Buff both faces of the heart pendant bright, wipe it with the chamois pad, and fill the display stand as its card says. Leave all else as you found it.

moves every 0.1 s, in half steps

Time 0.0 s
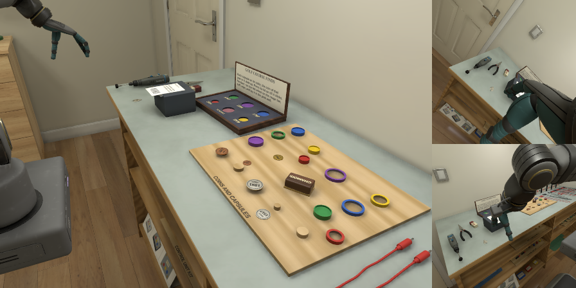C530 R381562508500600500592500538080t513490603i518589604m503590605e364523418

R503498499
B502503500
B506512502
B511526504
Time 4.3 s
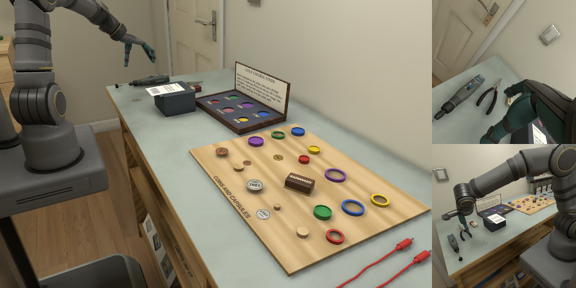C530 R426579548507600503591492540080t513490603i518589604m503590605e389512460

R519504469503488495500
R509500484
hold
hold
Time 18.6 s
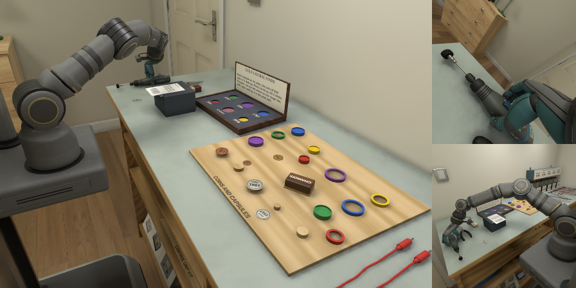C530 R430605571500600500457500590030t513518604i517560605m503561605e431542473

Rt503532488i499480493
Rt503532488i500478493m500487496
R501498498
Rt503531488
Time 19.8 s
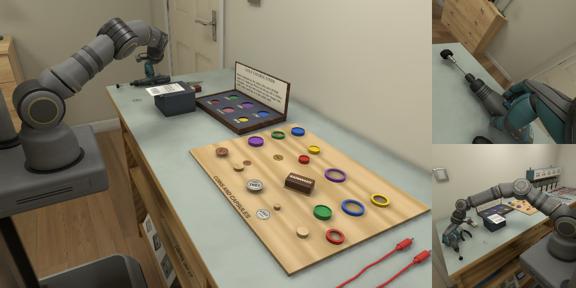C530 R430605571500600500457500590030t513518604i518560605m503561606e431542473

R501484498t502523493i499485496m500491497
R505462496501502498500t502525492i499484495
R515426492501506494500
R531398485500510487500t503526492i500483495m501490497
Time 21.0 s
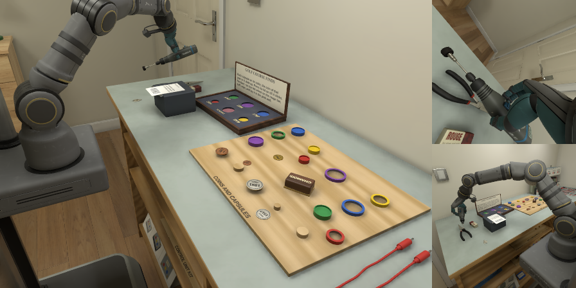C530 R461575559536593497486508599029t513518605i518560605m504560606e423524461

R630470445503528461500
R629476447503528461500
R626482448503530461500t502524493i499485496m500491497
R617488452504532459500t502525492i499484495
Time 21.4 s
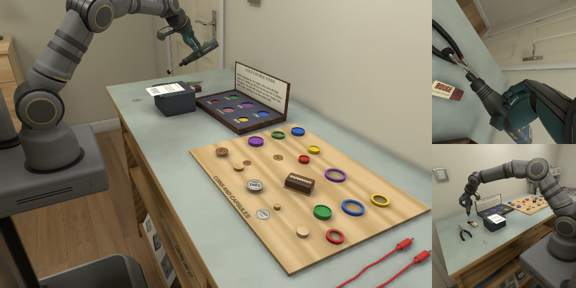C530 R484571549556583491506507600029t513518604i518560605m504560605e422522459

R603494456502532458500t502526492
R585500464502532458500
R562504474502532458500
R541504483502526462500
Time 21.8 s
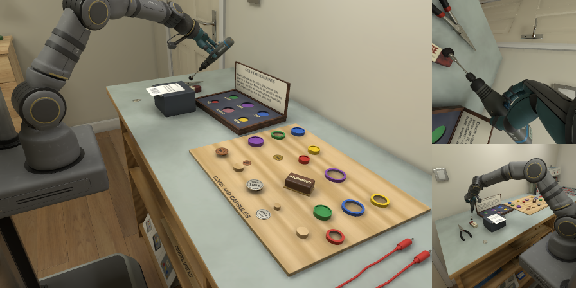C530 R499571543570568480525503597029t513518604i518560605m504560605e419521462

R520502493503518474500
hold
hold
hold
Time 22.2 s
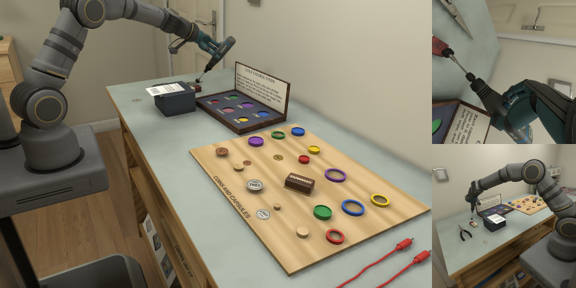C530 R500571543574562477530500595029t513518604i518560605m504560605e415522465

hold
hold
hold
hold
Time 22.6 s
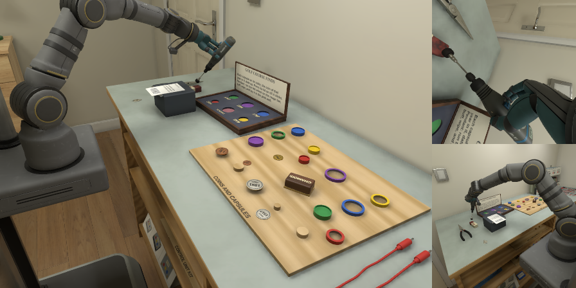C530 R500571543575562477530500595029t513518604i518560605m504560605e415522466

hold
hold
hold
hold
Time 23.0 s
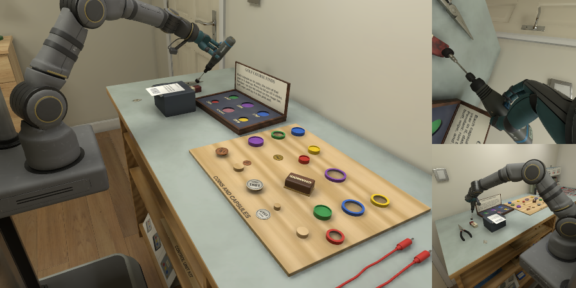C530 R500571543575562477530500595029t513518604i518560605m504560605e415522466

R493504505498500499500
R486508508496498498500
R485514510
R493514505
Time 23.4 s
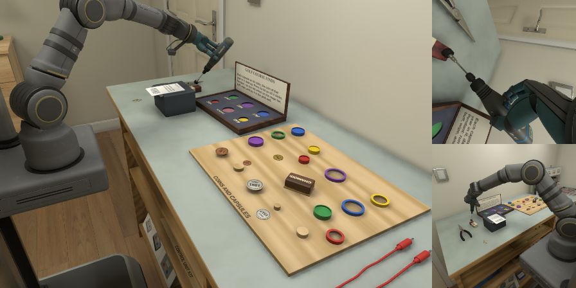C530 R499573544575561476529501596029t513518604i518560605m504560605e415522466

R497512501
R500510500
R499506497498500495500
R498502499499500490500
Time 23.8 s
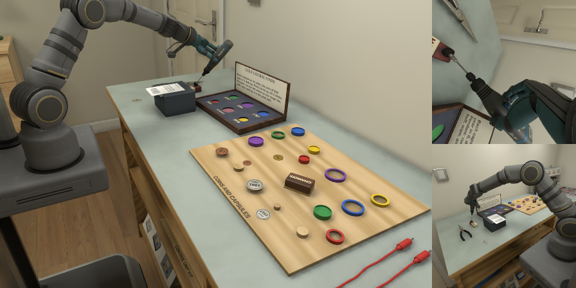C530 R498575544576560476529501596029t513518604i518560605m504560605e415522467

R499500497496500486500
R498498499496500486500
R503498499497500489500
hold
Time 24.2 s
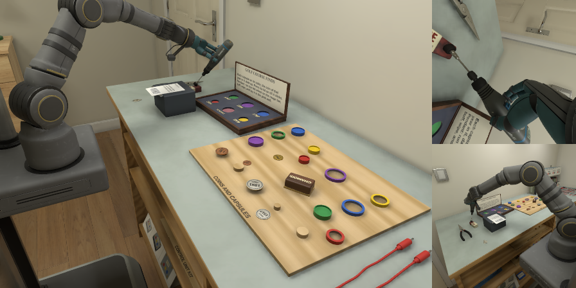C530 R498575544580555475529501596029t513518604i518560605m504560605e413522469

R504498500
hold
R502498501
hold
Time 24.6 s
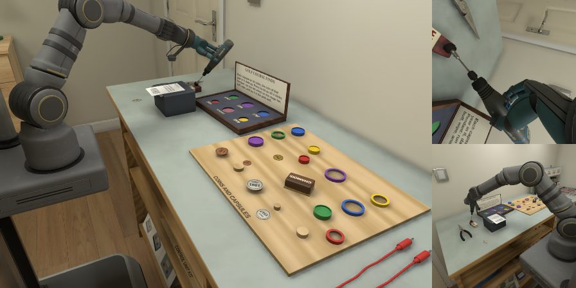C530 R499575545580554475529501596029t513518604i518560605m504560605e413523469

hold
R499498497
R497498496
R496498495
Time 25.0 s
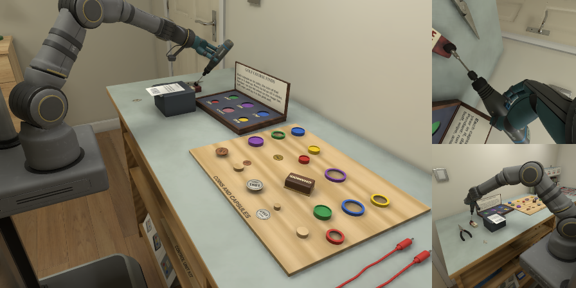C530 R499575545580554475529501596029t513518604i518560605m504560605e413523469

R496498495
R496498495t501527491m500490497
hold
R497498496
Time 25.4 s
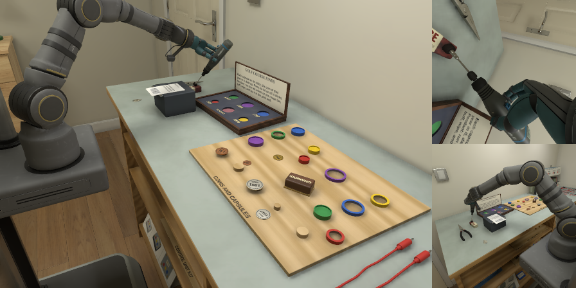C530 R498575544580554475529501596029t512518604i518560605m504561606e412522469

hold
hold
R501498498501500498500
R503498499t502526492
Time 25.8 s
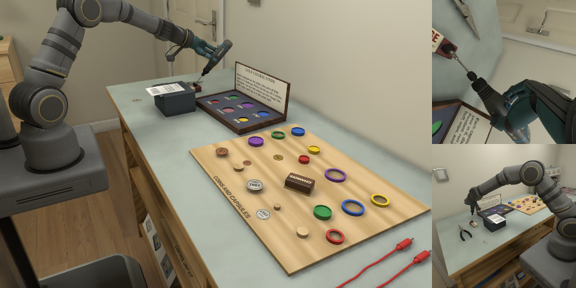C530 R498575544580554475529501596029t512518604i518560605m504561606e412522469

hold
R504498500
R504498500
R506498501t502525492m499491497
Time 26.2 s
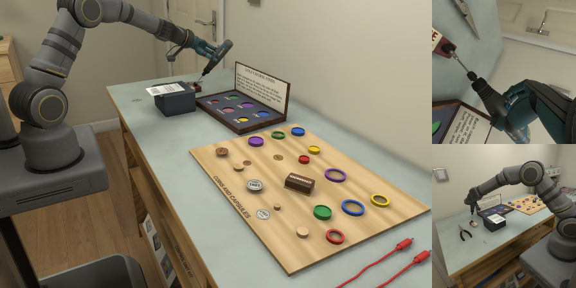C530 R498575544581554475529500596029t512518604i518560605m504560606e412522469

hold
R504498500
hold
hold
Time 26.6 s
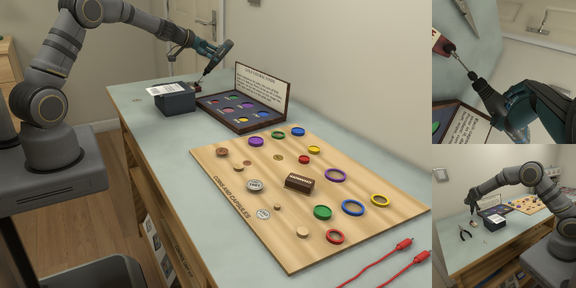C530 R499575545581554475529500596029t512518604i518560605m503560606e412523469

Rt502524493i500485496
R499498497
R497498496498500499500
hold
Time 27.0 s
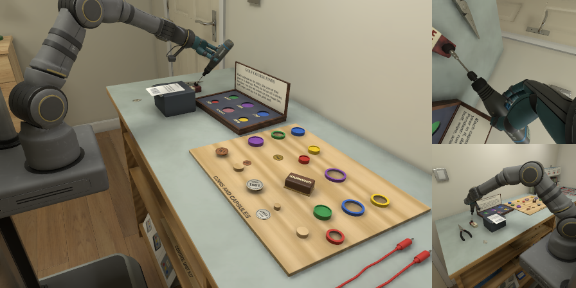C530 R499575545581554475529500596029t512518604i518560605m503560606e412523469

R496498495
R496498495
R496498495
hold
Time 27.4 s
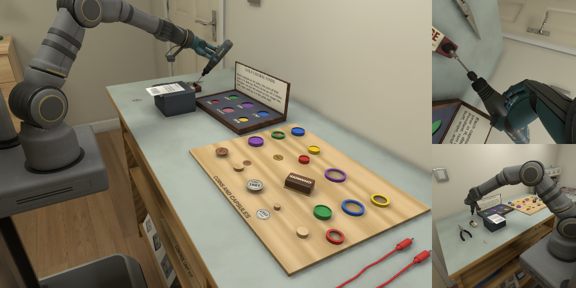C530 R498575544581553475529501596029t512518604i518560605m503560606e412522469

hold
hold
hold
R501496498501500498500
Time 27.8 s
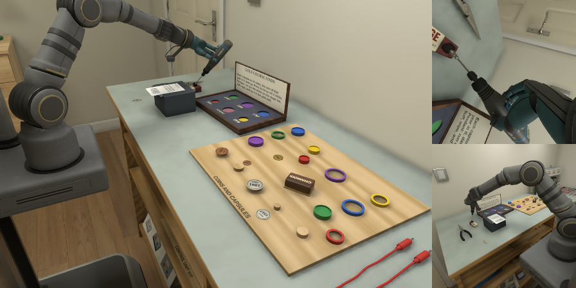C530 R498575544581553475529501596029t512518604i518560605m503560606e412522469

R503498499
R504498500
R506498501
R506498501
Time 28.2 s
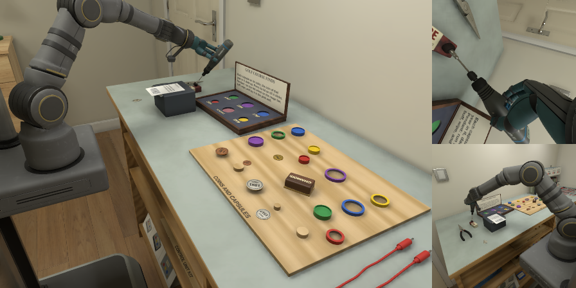C530 R498575544581553475529501596029t512518604i518560605m503560606e412522469

hold
R504498502
hold
hold
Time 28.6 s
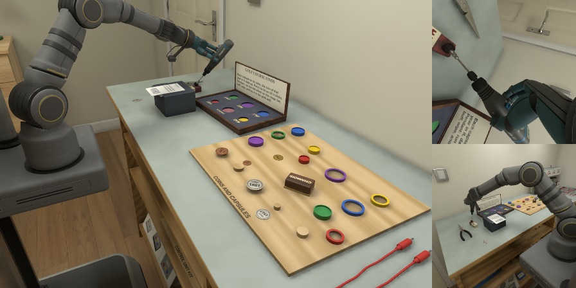C530 R499575545581553475529501596029t512518604i519560605m503560606e412523469

R501498498
R499498497
R497498496
R496498495
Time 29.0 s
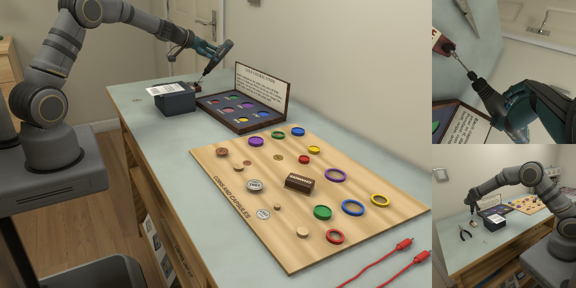C530 R499575545581553475529501596029t512518604i519560605m503560606e412523469

hold
hold
hold
hold
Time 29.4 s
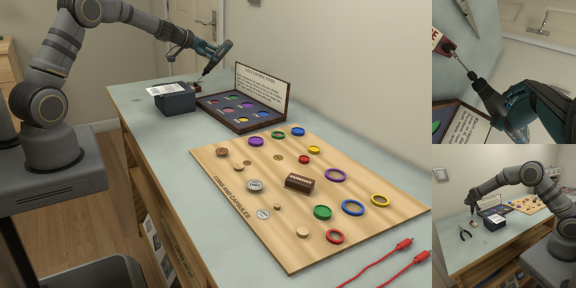C530 R498575544581553475529501596029t512518604i518560605m503560606e412522469

hold
R499498497t503524493i498486496m501491497
R497498496
hold
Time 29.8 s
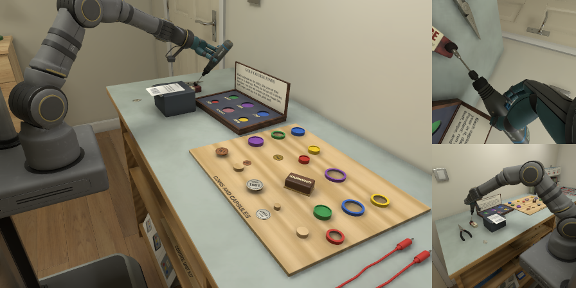C530 R498575544581553475529501596029t513518604i517560605m504560606e412522469

R497496496
hold
hold
R501498498
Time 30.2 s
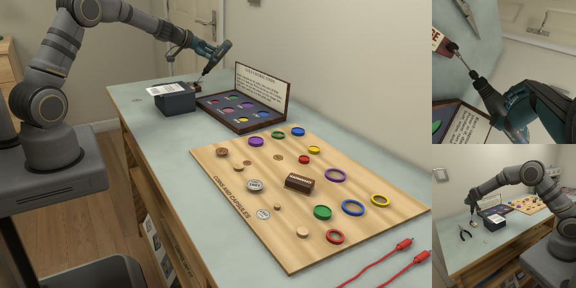C530 R498575544581553475529501596029t514518604i517560605m504560605e412522469

R503498499
hold
R504498500
Rt501525492i500485496
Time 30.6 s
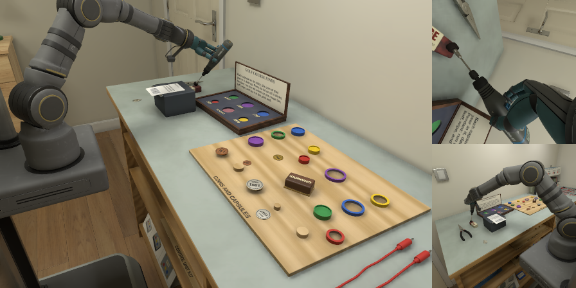C530 R498575544581553475529501596029t514518604i517560605m504560605e412522469

hold
hold
hold
hold
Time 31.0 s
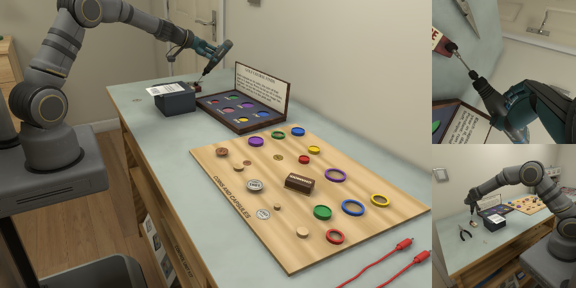C530 R498575544581553475529501596029t513518604i517560605m504560606e412522469

hold
R501486498503502511500
R496474495507500520500
R464464483507496520500
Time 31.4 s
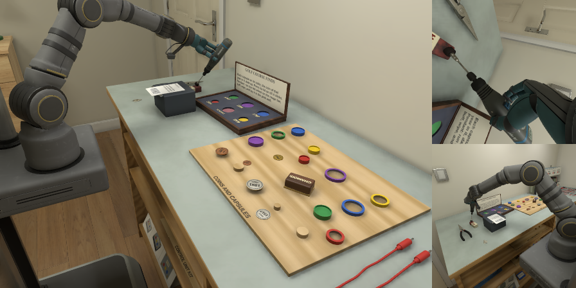C530 R498574544579556475530501595029t513518604i517560605m504560605e413522468

R426466469504492514500
R390476456502490505500
R376488448501490503500
R370500446500490500500
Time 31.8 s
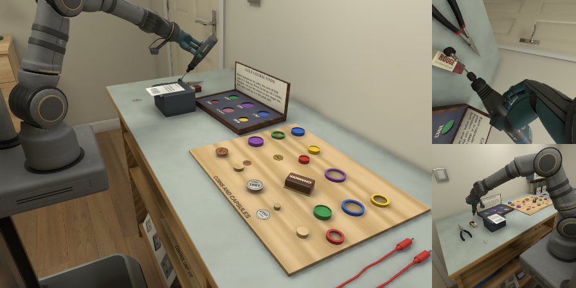C530 R484570539576561480525500597029t513518604i517560605m504560605e405514459

R369508445500490500500
R369512445500492500500
R370516446499492502500t500525492m500491497
R379518450499490502500
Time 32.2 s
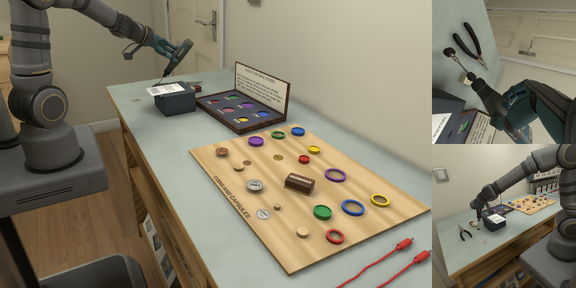C530 R461571530578561485519500598029t513518604i517560605m504560605e395508446

R392522455499490502500
R419520465500490500500
R447518476
R473512487500496500500
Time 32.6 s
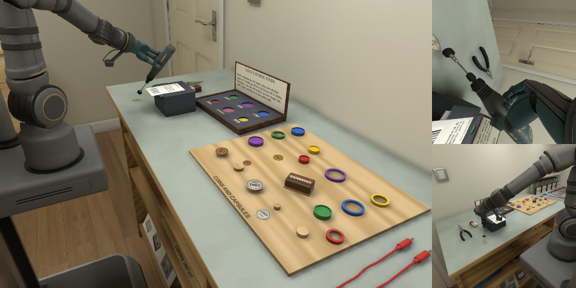C530 R448575525578561489514500599029t513518604i517560605m503560605e389507438

hold
hold
R501500498499500502500
hold
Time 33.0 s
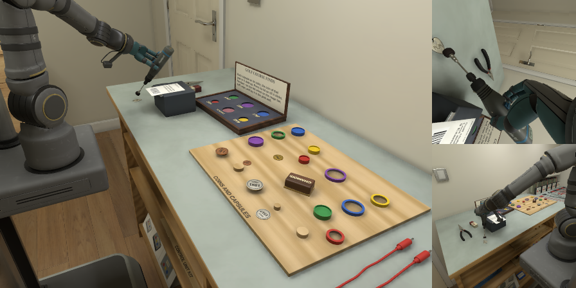C530 R447575524578561489514500599029t513518604i517560605m503560605e389507437

hold
hold
hold
hold
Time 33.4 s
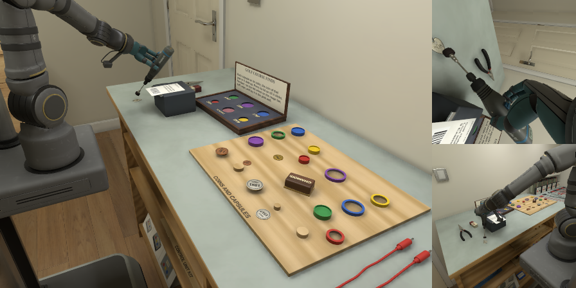C530 R447575524578562489514501599029t513518604i517560605m503560605e389507437

hold
hold
hold
hold
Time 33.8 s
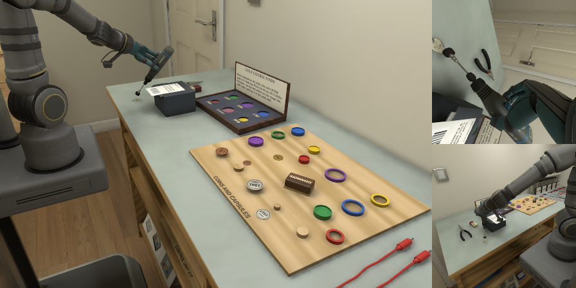C530 R447575524578562489514501599029t513518604i517560605m503560605e389507437

hold
hold
R492506502
R484516505498498499500t499524493i500485496
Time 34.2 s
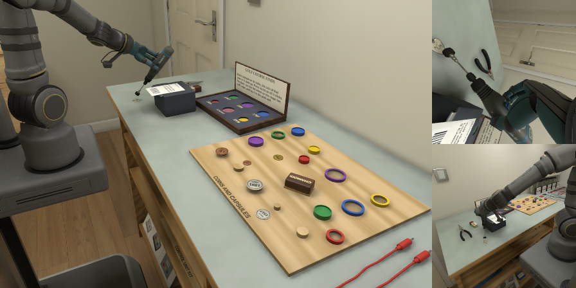C530 R447576525578562489514501599029t513518604i517560605m503560605e389507437

R481520506
R487518502
R496514500
R500512500
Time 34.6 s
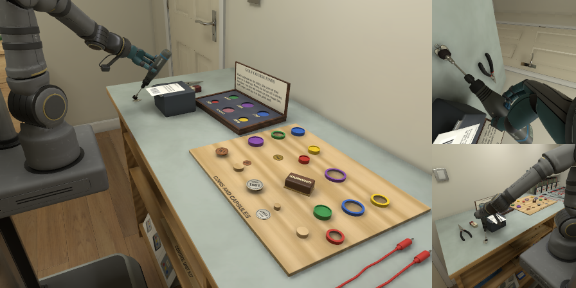C530 R445579525578561489513501599029t511518604i518560605m503560605e390507439

R501508498498500495500
R501504498499500490500
R501500498499500486500t502524493i500486497
R500500500499500486500
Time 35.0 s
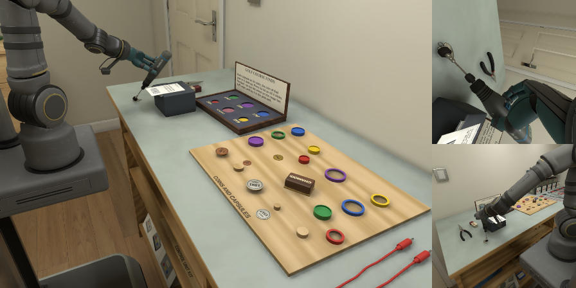C530 R445580525581558488513502599029t511518604i518559605m504560605e390507440

R502498501499500488500
Rt503523493i499487496
R504498500t503522494m500491497
Rt503521494i499488497
